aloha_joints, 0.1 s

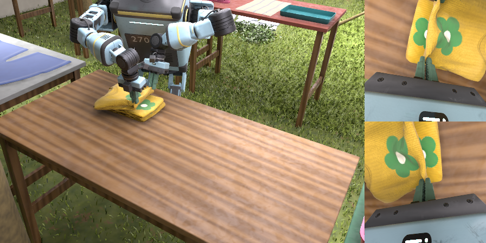R joints 122 1 -100 66 -73 84 -101, 523 46 95, -18 5 -98, 28 96 0, 3. L joints 138 27 -117 138 -114 68 101, 381 85 96, 34 -9 -93, -26 -96 0, 5. Torso joints 378. Base. Camera 1840 501 881, -83 -15 -54, -20 98 3
[2.414, 0.473, -2.037, 2.414, -1.987, 1.192, 1.763, 0.04, 2.122, 0.015, -1.739, 1.156, -1.281, 1.467, -1.754, 0.03, 0.378, 0.000, 0.000, 0.000]

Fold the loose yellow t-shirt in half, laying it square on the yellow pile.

[2.400, 0.506, -2.061, 2.424, -2.028, 1.190, 1.757, 0.00, 2.107, -0.016, -1.743, 1.117, -1.294, 1.453, -1.772, 0.00, 0.378, 0.000, 0.000, 0.000]
